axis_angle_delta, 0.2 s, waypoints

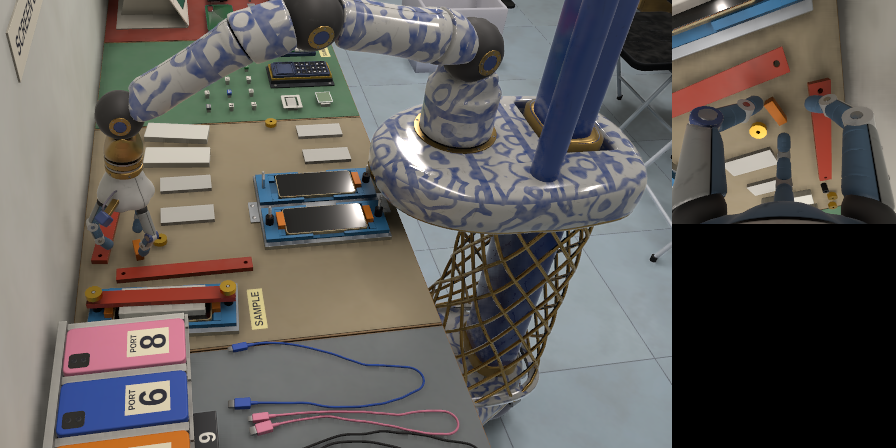R 679 117 39, 7 2 -100, 65 -76 3, 54, tips 0 -35 147, 31 18 147, -30 17 146. Base. Camera 551 1064 892, -19 -73 -66, -98 19 7

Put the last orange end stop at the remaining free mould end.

position: 0.0 0.0 0.0; rotation: -0.26 -0.96 0.08 0.1; gripper: 5.5; thumb: 0.0 0.0 0.0; index: -0.1 0.0 0.0; middle: 0.0 0.0 0.0
base: 0.6 -0.2 0.0
